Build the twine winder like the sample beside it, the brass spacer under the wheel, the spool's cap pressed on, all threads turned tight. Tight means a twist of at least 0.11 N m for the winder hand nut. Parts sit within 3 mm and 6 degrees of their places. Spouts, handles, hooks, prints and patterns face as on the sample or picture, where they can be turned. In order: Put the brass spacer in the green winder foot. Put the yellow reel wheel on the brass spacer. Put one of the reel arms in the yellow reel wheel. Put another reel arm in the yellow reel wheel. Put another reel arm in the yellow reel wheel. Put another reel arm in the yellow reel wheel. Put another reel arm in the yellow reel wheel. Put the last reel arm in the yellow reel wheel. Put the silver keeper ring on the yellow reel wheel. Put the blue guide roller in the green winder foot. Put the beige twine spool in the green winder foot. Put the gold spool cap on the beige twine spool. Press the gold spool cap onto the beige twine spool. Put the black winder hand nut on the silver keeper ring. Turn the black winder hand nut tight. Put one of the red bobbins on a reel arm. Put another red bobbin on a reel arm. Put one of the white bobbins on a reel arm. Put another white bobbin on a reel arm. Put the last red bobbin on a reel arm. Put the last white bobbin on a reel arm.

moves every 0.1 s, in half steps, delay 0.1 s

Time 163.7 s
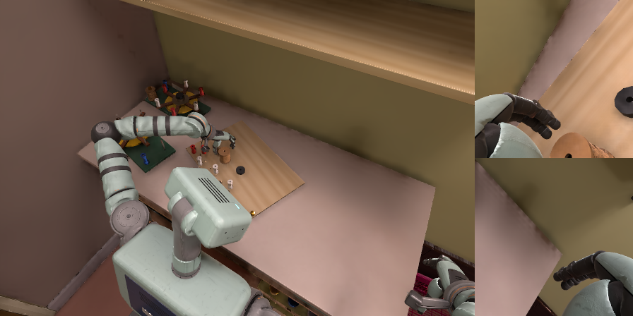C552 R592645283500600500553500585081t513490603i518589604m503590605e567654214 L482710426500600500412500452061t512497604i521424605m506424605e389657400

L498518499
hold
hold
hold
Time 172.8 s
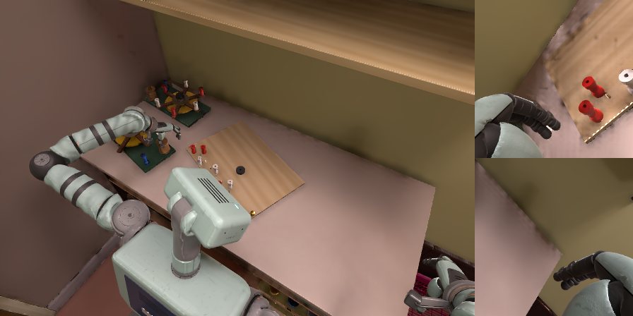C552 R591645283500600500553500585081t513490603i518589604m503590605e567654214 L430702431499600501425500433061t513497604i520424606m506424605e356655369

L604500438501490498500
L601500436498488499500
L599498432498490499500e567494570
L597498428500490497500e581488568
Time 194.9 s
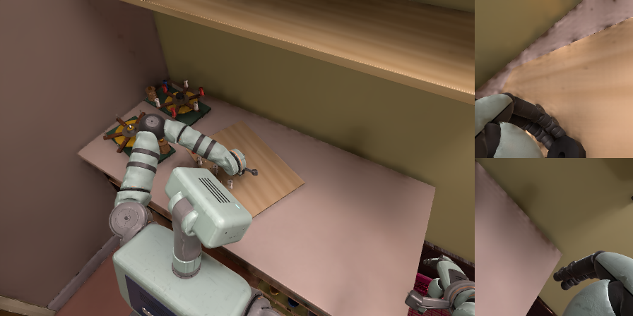C552 R592645283500600500553500585081t513490603i518589604m503590605e567654214 L498723411500600500489500401032t513484605i520439605m505439605e427655406

Lt500487498i499507499m500507498
Lt500488498
hold
hold
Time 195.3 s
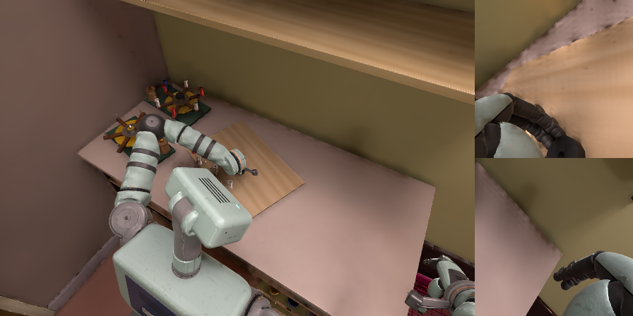C552 R592645283500600500553500585081t513490603i518589604m503590605e567654214 L498723411500600500489500401031t513483605i520439605m505440605e427655406

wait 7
L498494499
L497490500
L496478499
L489464502
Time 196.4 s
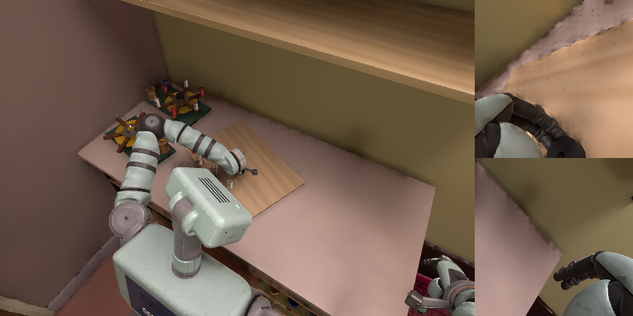C552 R592645283500600500553500585081t513490603i518589604m503590605e567654214 L498722411500600500489500401031t513483605i520439606m505440605e427654405

L470454510500494500500
L447448520500488500500
L422458531500482500500
L403472540500478500500
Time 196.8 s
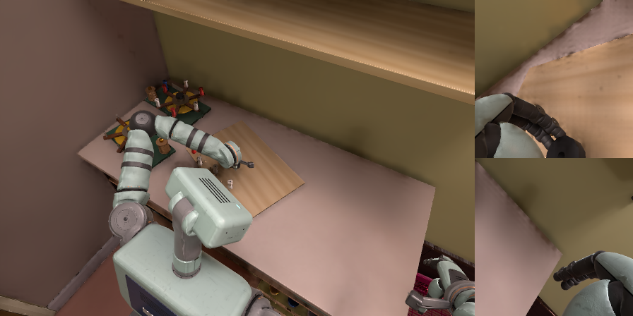C552 R592645283499600500553500585081t513490603i518589604m503590605e567654214 L492713413500600500494500400031t513483605i520439606m505440605e419649404

L396478542500476500500
L395480544500476503500
L394482545500476503500
L392482544500476500500
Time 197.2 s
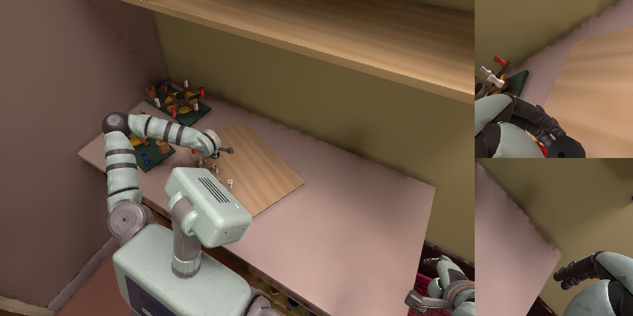C552 R591645283500600500553500585081t513490603i518589604m503590605e567654214 L470708422500600500511500401031t513483605i520439606m505440605e399648400

L390482543500476500500
L392482544500476503500
L395482544500476503500
L393482542502474501500
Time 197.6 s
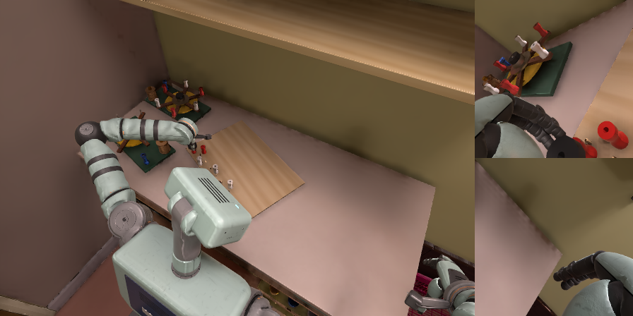C552 R591645283500600500553500585081t513490603i518589604m503590605e567654214 L446705432500600499529499404031t513483605i520439606m505440605e380651392

L393480542502474501500
L394480545502476501500
L395482544500476500500
L395482544499476502500
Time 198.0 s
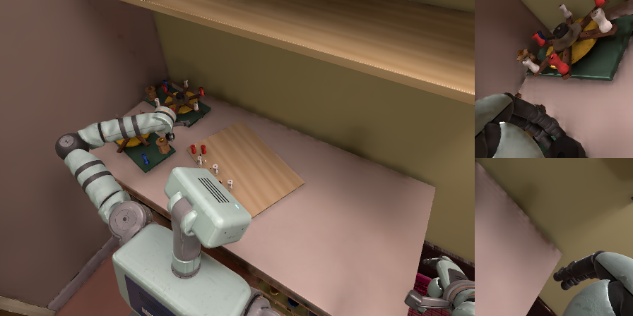C552 R591645283500600500553500585081t513490603i518589604m503590605e567654214 L423701441501600500547500412031t513483605i520439606m505440605e367654383

L395480544500476503500
L393480542502476501500
L396480542502476501500
L399482542502478501500
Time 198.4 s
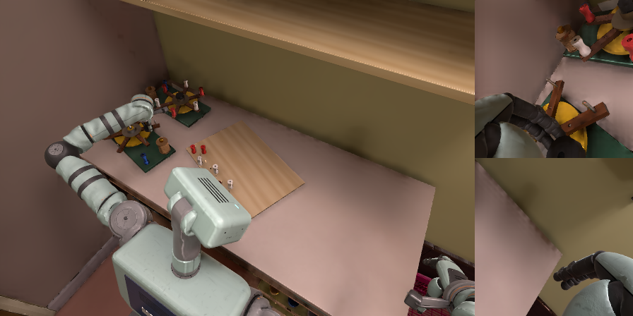C552 R591645283500600500553500585081t513490603i518589604m503590605e567654214 L399697451501600499562499422031t513483605i520439606m505440605e362656377

L411492536502480501500
L427504530502482501500
L456514519502490501500
L480520507502496501500
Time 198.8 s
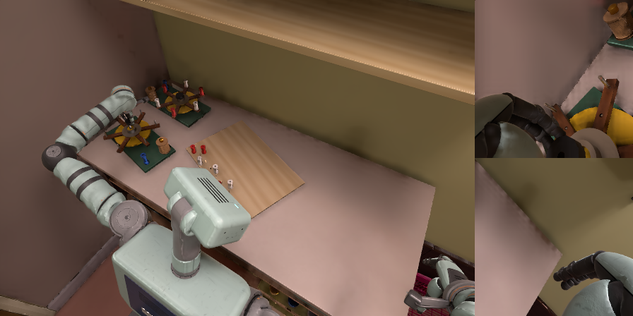C552 R591645283500600500553500585081t513490603i518589604m503590605e567654214 L379696459501600499574499432031t513483605i520439606m505440605e361656376

hold
L500500500
L501498498502500501500
hold
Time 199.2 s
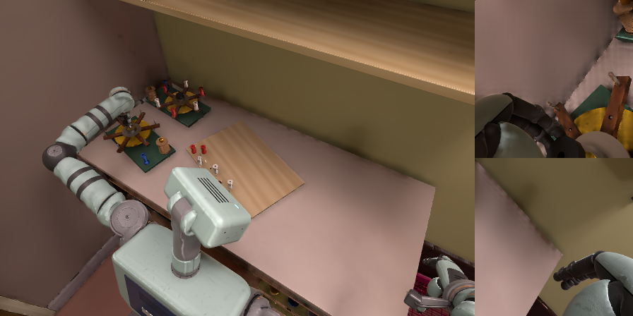C552 R591645283500600500553500585081t513490603i518589604m503590605e567654214 L376699460500600500575499434031t513483605i520439606m505440605e361657376

hold
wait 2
L501496498
L502496497
hold
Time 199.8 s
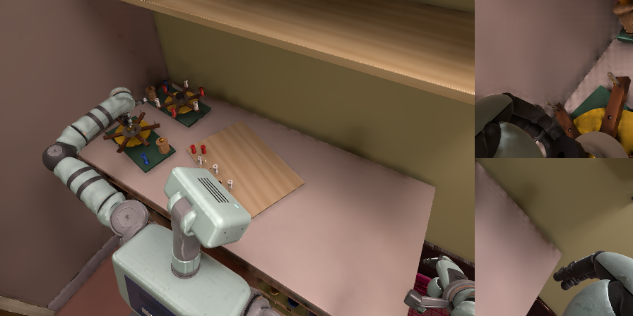C552 R591645283500600500553500585081t513490603i518589604m503590605e567654214 L377699460500600500575500434031t513483605i520439606m505440605e361657376

hold
hold
L497504498501500498500
L497512498502500497500
L498514499
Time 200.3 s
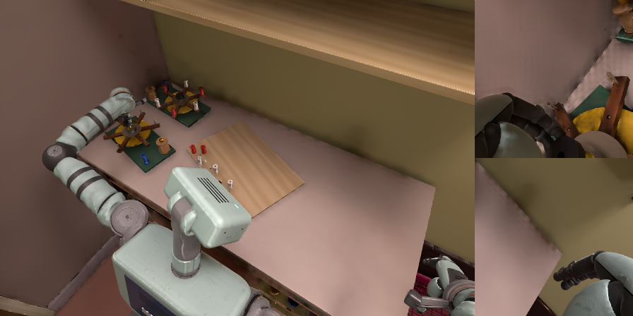C552 R591645283500600500553500585081t513490603i518589604m503590605e567654214 L377700460500600500575500434031t513483605i520439606m505440605e360657376

L498514499
L500512497
L500510497
L498504499
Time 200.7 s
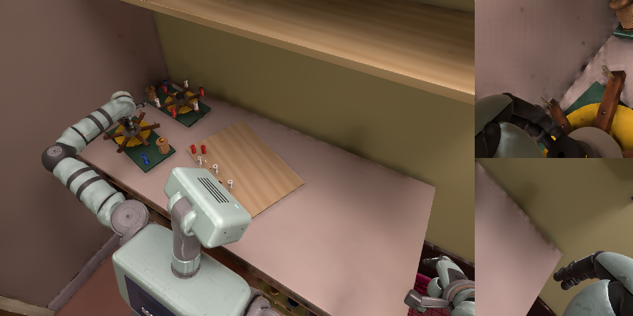C552 R591645283500600500553500585081t513490603i518589604m503590605e567654214 L376704460501600501575500434031t513483605i520439606m505440605e360657376

hold
hold
L500498497500516500500
L500498497500536500500
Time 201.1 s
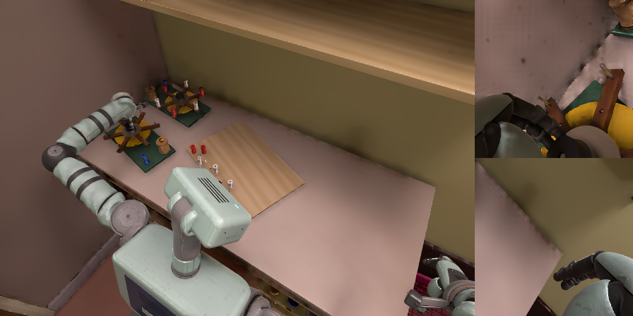C552 R591645283500600500553500585081t513490603i518589604m503590605e567654214 L376704460501600501574500432031t513483605i520439606m505440605e360657376

L498498499500548500500
L498498499501556498500t499487497i500507498
L500498497500562497500
L500498497500568500500
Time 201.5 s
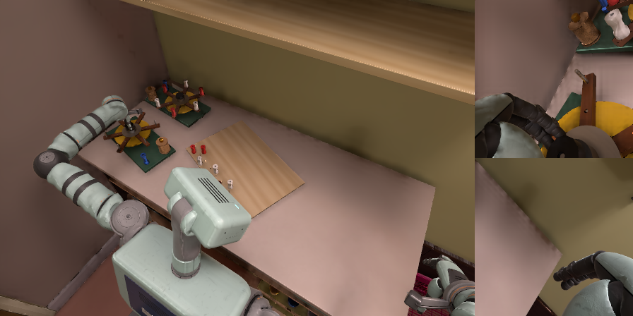C552 R591645283500600500553500585081t513490603i518589604m503590605e567654214 L377704460502600500543500410030t513483604i520440605m505440605e356657370

L500498497500570500500e488514483
L500498497500570500500
L498498499501566498500
L498498499501560498500
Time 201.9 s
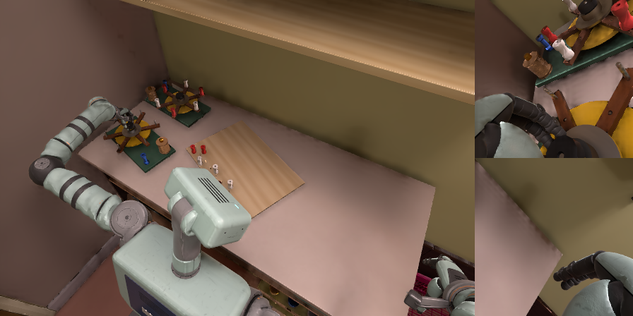C552 R591645283500600500553500585081t513490603i518589604m503590605e567654214 L377705460501600499491499400030t512482604i521440605m505440605e354660366

L500498497500552500500
L498498499500542500500
L498498499498522499500
L500498497500506500500
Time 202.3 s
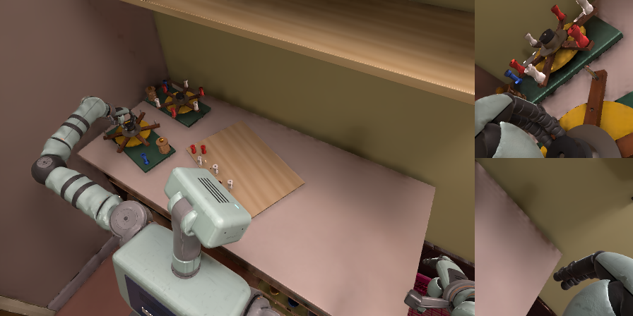C552 R591645283500600500553500585081t513490603i518589604m503590605e567654214 L377705460501600499457500410030t513483604i521440605m505440605e354660368

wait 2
L498498499t501491498i499504499m500505499
Lt500497500i500501500m500502500
Lt500501500i500499500m500499500
Lt500501500i500499500m500499500
Lt500502500i500498500m500498500
Lt500502500i500498500m500497500
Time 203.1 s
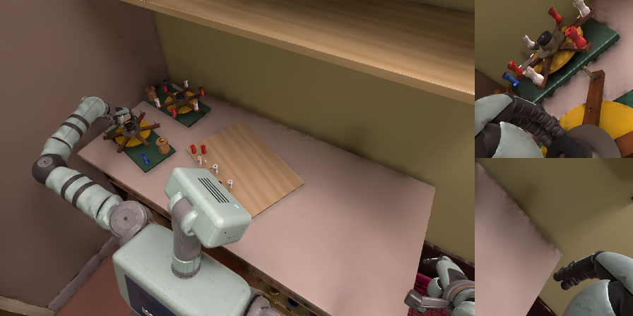C552 R591645283500600500553500585081t513490603i518589604m503590605e567654214 L377705460501600499457499410034t512485604i521438605m505438605e354660368

Lt500505500i500494500m500494500
Lt500507500i500493500m500492500
Li499494500
Lt500503500
hold
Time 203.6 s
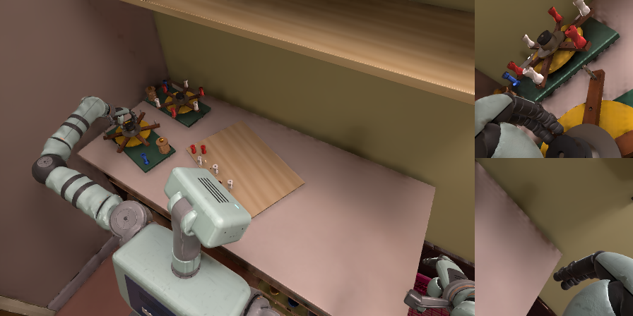C552 R591645283500600500553500585081t513490603i518589604m503590605e567654214 L377705460501600499457499410047t512491604i521431605m505430605e354660368

hold
L500494500
L504492508
L505490516502500501500
L494492521502496501500
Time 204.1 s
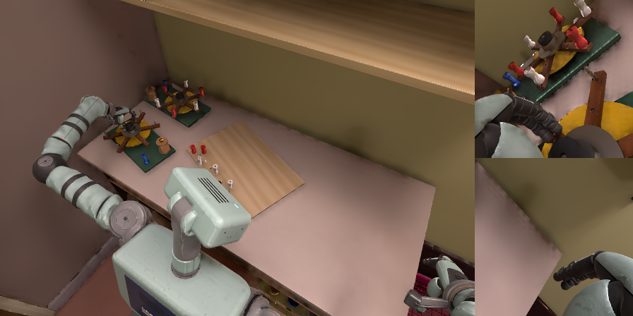C552 R591645283500600500553500585081t513490603i518589604m503590605e567654214 L377704461501600499457499410049t512492604i520430605m505429605e355660369

L482494524502490501500
L486496529502488501500
L498496533500490500500t501496500
L512496531500490500500t502495500
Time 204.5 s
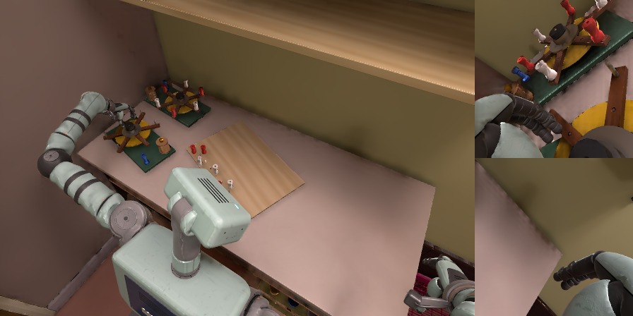C552 R591645283500600500553500585081t513490603i518589604m503590605e567654214 L375704466500600500462500408053t511495604i520430605m505429605e358659373

L522498524502488501500
L530496510502488501500t504496500
L534496495500488500500t505498500
L529496482501488498500t506502501
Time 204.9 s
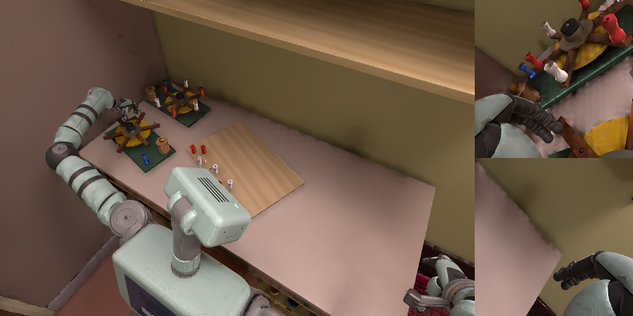C552 R591645284500600500553500585081t513490603i518589604m503590605e567654214 L378704472500600499469499405045t509488604i520430605m505429605e362658378

L519496472501488498500t505504501
L507496468500488500500t503505501
L495496464500488500500t500507500
L481498468500490500500t498506500
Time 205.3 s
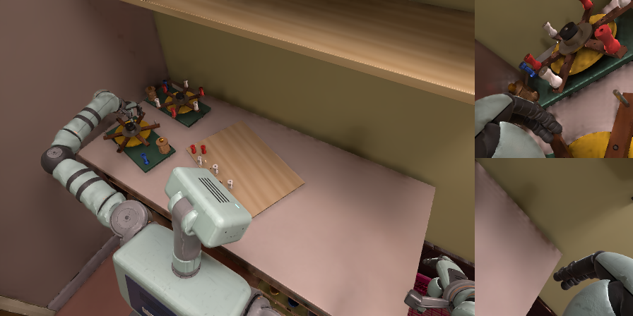C552 R591645283500600500553500585081t513490603i518589604m503590605e567654214 L383704468500600500478500402045t517488605i520430605m505429605e359658374

L471498476500490500500t497505500e484512481
L464498488500488500500t496504500
L463498502498490499500t495502500
L466500515497490500500t496500499
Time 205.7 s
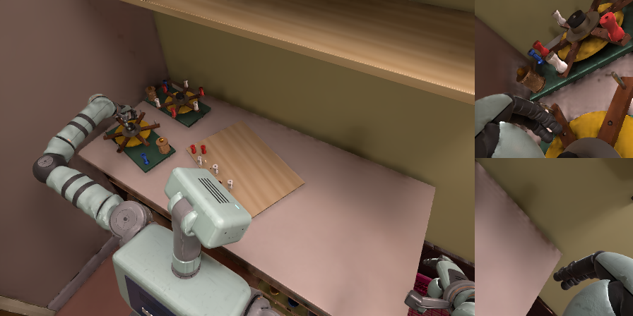C552 R591645283500600500553500585081t513490603i518589604m503590605e567654214 L378703463500600500487500401052t516495605i520430605m505429605e355660368

L475500524500488500500t496498499
L487498530502488501500t498496500
L500496533502490501500t499495500
L514496528500490500500
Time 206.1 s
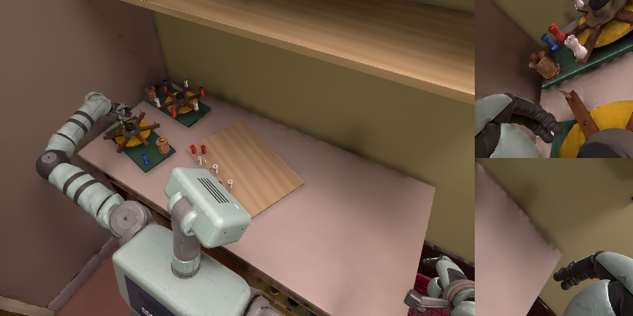C552 R591645283500600500553500585081t513490603i518589604m503590605e567654214 L372704467501600499496499400054t510496604i520430605m505429605e357659372

L523496520500488500500t503496500
L530496507502488501500t506497501
L535496494502488501500t508500501
L530496480502488501500t508504501
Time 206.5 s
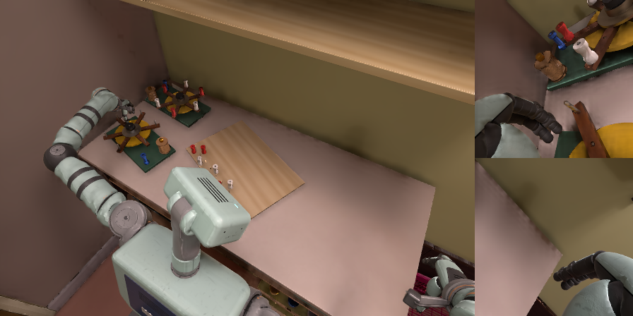C552 R591645284500600500553500585081t513490603i518589604m503590605e567654214 L376704473500600499504499400044t508487604i520430605m505429605e361658377

L518496469501488498500t505506500
L505496464501490498500t502507500
L492496464500490500500t499507500
L478498469500490500500t497506500
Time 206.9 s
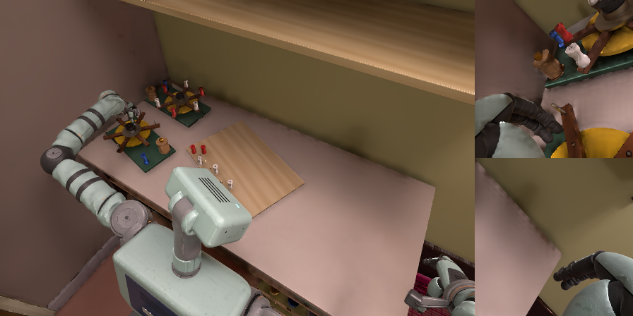C552 R591645283500600500553500585081t513490603i518589604m503590605e567654214 L380704467500600500513500401047t517489604i520430605m505429605e358658374

L470498477498488499500t496504500
L464498491498488499500t495502500
L465498504500490500500t496499500
L468498516500490500500t496498500
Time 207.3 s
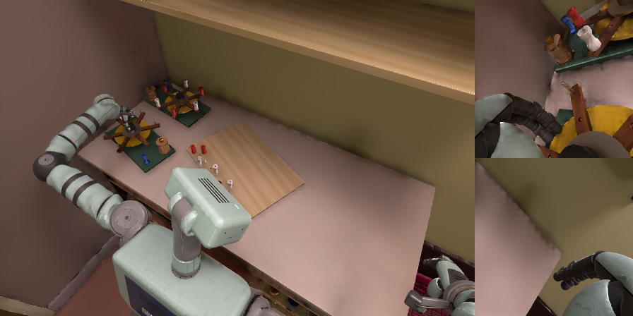C552 R591645283500600500553500585081t513490603i518589604m503590605e567654214 L375704463501600500521500402054t515496604i520430605m505429605e355659369

L476498525500490500500t498496500
L490498530502490501500t499495500
L503498530502488501500t501495500
L515498524500488500500t503495501
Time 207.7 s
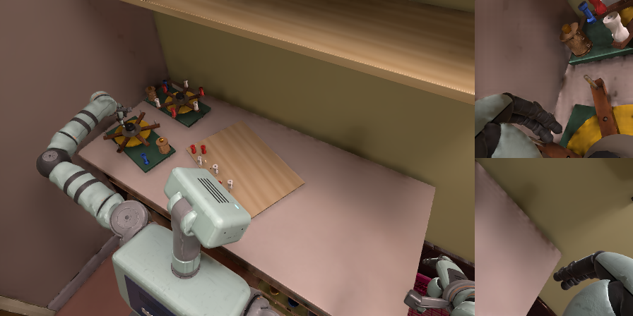C552 R591645283500600500553500585081t513490603i518589604m503590605e567654214 L369704467501600500528499404053t510496604i520430605m505429605e358658373

L525498516500488500500
L534498505502488501500t506500501
L534496491502488501500t506503500
L525494476500488500500t504505500
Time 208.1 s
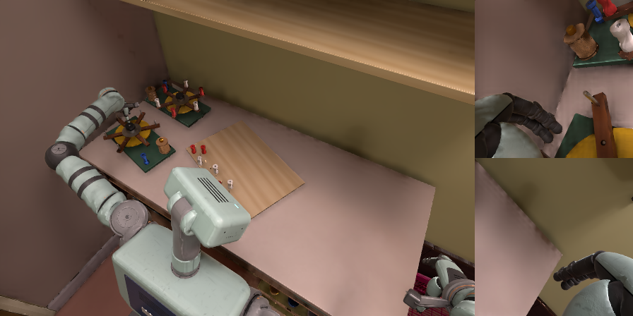C552 R591645284500600500553500585081t513490603i518589604m503590605e567654214 L374704472500600500538499407044t511486605i520430605m505429605e362657378

L515496466500490500500t502507500
L503496462500490500500t499507500
L490496463500488500500t498507500
L477498470500488500500t496505500
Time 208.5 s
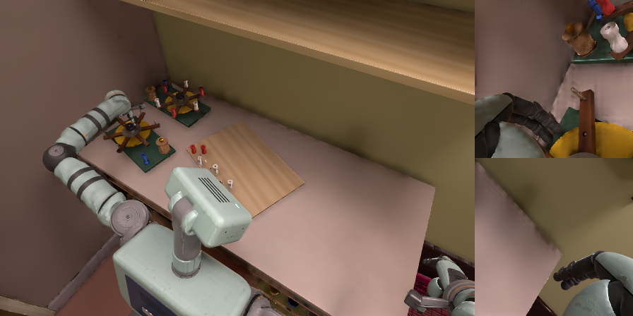C552 R591645283500600500553500585081t513490603i518589604m503590605e567654214 L378704466500600500545500411048t518490605i520430605m505429605e360658375

L468498479498490499500t495502500
L464498491498490499500e492508491
L462500504500490500500t496498500
L470498517500490500500t497496499
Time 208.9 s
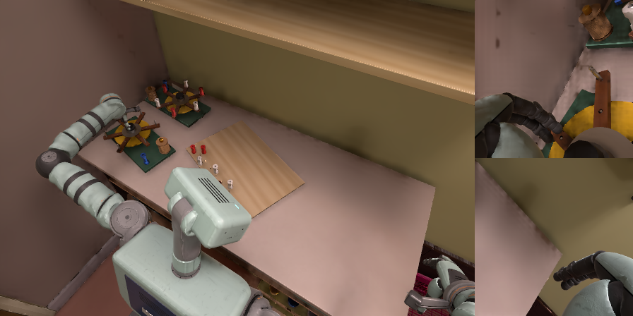C552 R591645283500600500553500585081t513490603i518589604m503590605e567654214 L372704462501600500553499415054t514497605i520430605m505429605e357659371

L478498526499488502500t498494500
L493498530502488501500t500494500
L507498530502488501500t502494500
L519498524500488500500t505496500
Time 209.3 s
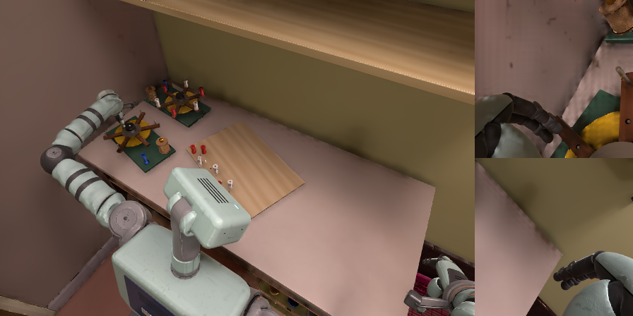C552 R591645283500600500553500585081t513490603i518589604m503590605e567654214 L367704466501600500560499420051t508494604i520430605m505429605e360658376

L529498514500490500500t507499500
L534498501502490501500t509501501
L538498489503488500500t513504502
L537496480501488498500t515509503
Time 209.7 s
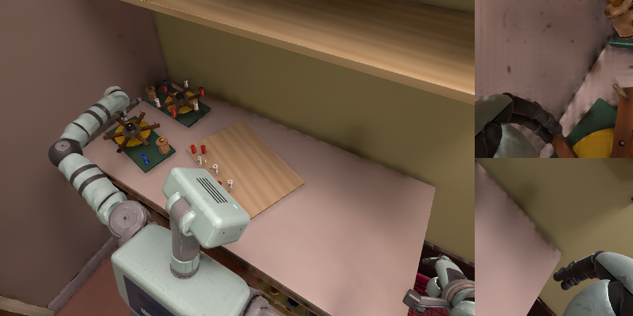C552 R591645283500600500553500585081t513490603i518589604m503590605e567654214 L370704470500600499566499425041t502483602i520430605m505429605e364657380

L530498470500488500500t516515503
L516498462500488500500t517519502
L502500461501488498500t514523501
L503500470t509525500
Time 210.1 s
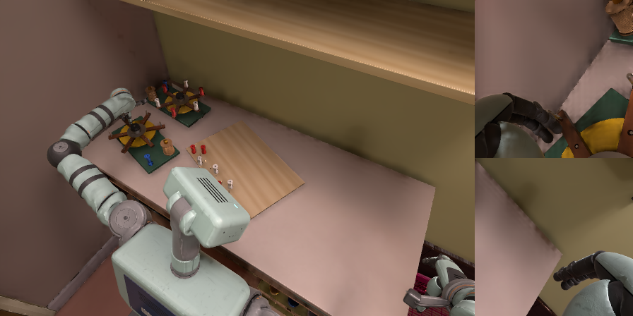C552 R591645284500600500553500585081t513490603i518589604m503590605e567654214 L374704465500600499573500431035t515477603i520430605m505429605e362657379

L511502478500498500500t503527500
L516504485t501529499
L517506488t497530499
L514506491t495530498
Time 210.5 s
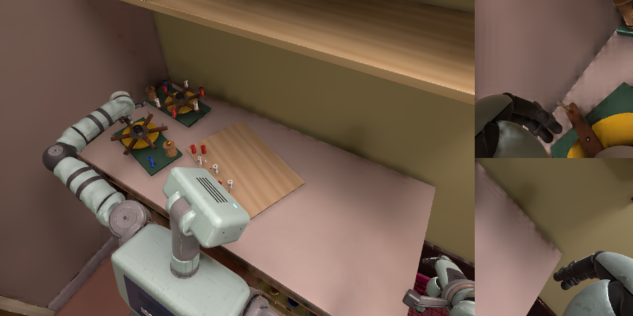C552 R591645283500600500553500585081t513490603i518589604m503590605e567654214 L375704461501600500575500434041t526483604i520430605m505429605e361657377

L510506493t492528497
Lt490526496
Lt488523495
Lt486519495
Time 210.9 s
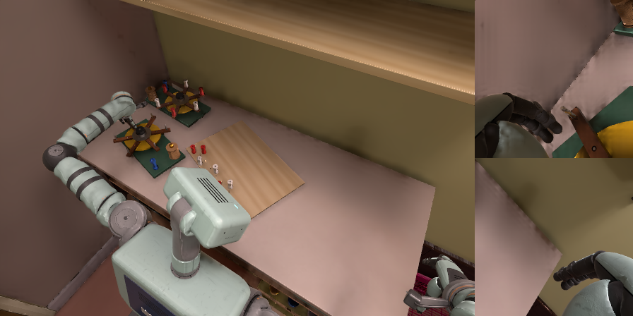C552 R591645284500600500553500585081t513490603i518589604m503590605e567654214 L376704460502600500576499435053t524495605i520430605m505429605e361657377

Lt490514495
Lt495509496
Lt497505497
Lt498500498
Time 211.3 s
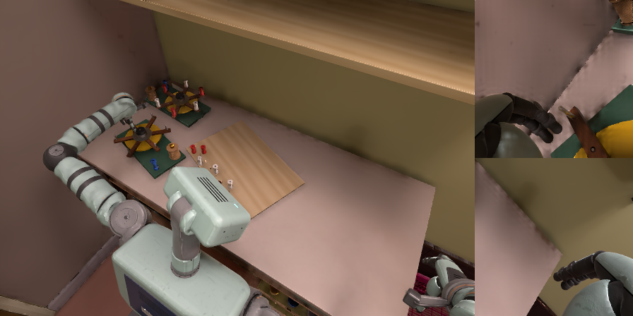C552 R591645284500600500553500585081t513490603i518589604m503590605e567654214 L376706460501600500575500434060t511503603i520430605m505429605e361657376

Lt501498499
Lt501501500
Lt503492503
Lt504490503
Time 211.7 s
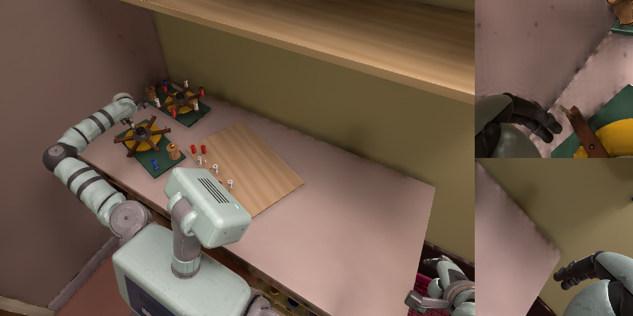C552 R591645283500600500553500585081t513490603i518589604m503590605e567654214 L377705460500600500575500434061t509504601i520430605m505429605e360657376

Lt505487503
Lt503492501
Lt501497501
L529498482t500498500i500505500m500505500
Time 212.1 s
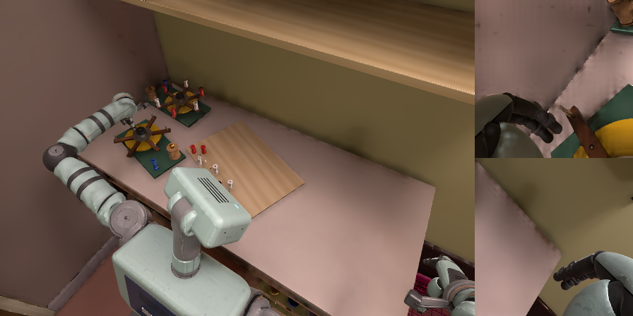C552 R591645283500600500553500585081t513490603i518589604m503590605e567654214 L377705460500600500575500434050t513492604i520430605m505429605e360657376

L581498456500502503500t500495500
L589498452t501497500i500505500m500505500
L557500470t505505503i500505500m500505500
Li500505500m500505500
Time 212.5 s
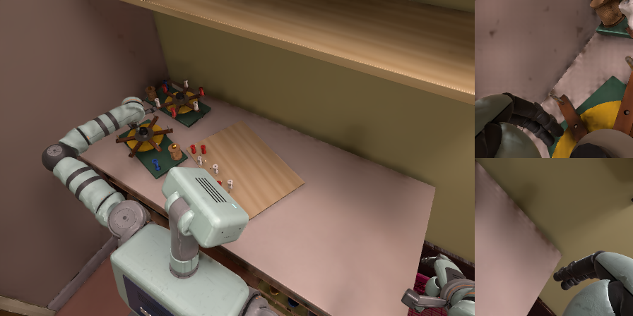C552 R590645283500600500553500585081t513490603i518589604m503590605e567654214 L388705453499600500574501433031t507478603i520435605m505434606e361657377

Lt504503501i500505500m500505500
Li500504500m500505500
Lt504502500i500504500m500505500
Li500504500m500506500
